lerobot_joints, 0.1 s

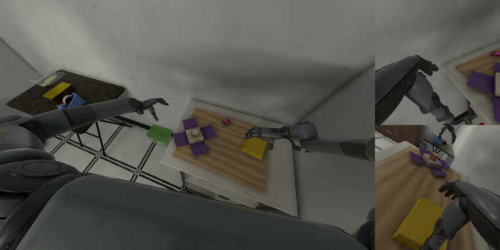R joints 65 65 -127 68 11 46 55, 506 -333 930, -10 11 -99, 35 94 6, 96, tips 17 -24 116, 30 117 116, 6 119 118, -19 119 114. L joints 28 71 -55 95 112 -13 -15, 582 270 987, 9 -47 -88, -94 26 -23, 96, tips 17 13 122, 29 -106 123, 6 -107 124, -18 -106 122. Torso joints 858. Base. Camera 119 13 1600, 54 10 -84, 19 -98 0
{"right_j1.pos": 65.3, "right_j2.pos": 65.5, "right_j3.pos": -126.7, "right_j4.pos": 68.3, "right_j5.pos": 11.4, "right_j6.pos": 46.4, "right_j7.pos": 54.6, "right_grip.pos": 100, "right_thumb_x.pos": 16.9, "right_thumb_y.pos": -23.7, "right_thumb_z.pos": 116.3, "right_index_x.pos": 30.3, "right_index_y.pos": 117.4, "right_index_z.pos": 116.3, "right_middle_x.pos": 5.6, "right_middle_y.pos": 118.5, "right_middle_z.pos": 117.9, "right_ring_x.pos": -19.2, "right_ring_y.pos": 118.6, "right_ring_z.pos": 114.2, "left_j1.pos": 28.3, "left_j2.pos": 71.1, "left_j3.pos": -55.5, "left_j4.pos": 94.9, "left_j5.pos": 111.7, "left_j6.pos": -12.6, "left_j7.pos": -15.4, "left_grip.pos": 100, "left_thumb_x.pos": 16.6, "left_thumb_y.pos": 12.6, "left_thumb_z.pos": 121.8, "left_index_x.pos": 29.1, "left_index_y.pos": -106.2, "left_index_z.pos": 123.4, "left_middle_x.pos": 5.6, "left_middle_y.pos": -106.6, "left_middle_z.pos": 124.2, "left_ring_x.pos": -17.9, "left_ring_y.pos": -106.5, "left_ring_z.pos": 121.5, "t1.pos": 858.1, "forward.pos": 0.0, "left.pos": 0.0, "turn_left.pos": 0.0}

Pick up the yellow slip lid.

{"right_j1.pos": 64.7, "right_j2.pos": 64.9, "right_j3.pos": -126.5, "right_j4.pos": 67.5, "right_j5.pos": 11.7, "right_j6.pos": 46.5, "right_j7.pos": 54.3, "right_grip.pos": 100, "right_thumb_x.pos": 16.9, "right_thumb_y.pos": -24.6, "right_thumb_z.pos": 115.9, "right_index_x.pos": 30.5, "right_index_y.pos": 117.3, "right_index_z.pos": 116.9, "right_middle_x.pos": 5.6, "right_middle_y.pos": 118.6, "right_middle_z.pos": 117.8, "right_ring_x.pos": -19.6, "right_ring_y.pos": 118.6, "right_ring_z.pos": 114.2, "left_j1.pos": 28.3, "left_j2.pos": 71.1, "left_j3.pos": -55.5, "left_j4.pos": 94.9, "left_j5.pos": 111.7, "left_j6.pos": -12.6, "left_j7.pos": -15.4, "left_grip.pos": 100, "left_thumb_x.pos": 16.7, "left_thumb_y.pos": 12.7, "left_thumb_z.pos": 121.8, "left_index_x.pos": 28.7, "left_index_y.pos": -105.8, "left_index_z.pos": 122.9, "left_middle_x.pos": 5.6, "left_middle_y.pos": -106.8, "left_middle_z.pos": 124.2, "left_ring_x.pos": -17.5, "left_ring_y.pos": -106.6, "left_ring_z.pos": 121.5, "t1.pos": 857.9, "forward.pos": 0.2, "left.pos": 0.0, "turn_left.pos": 0.0}
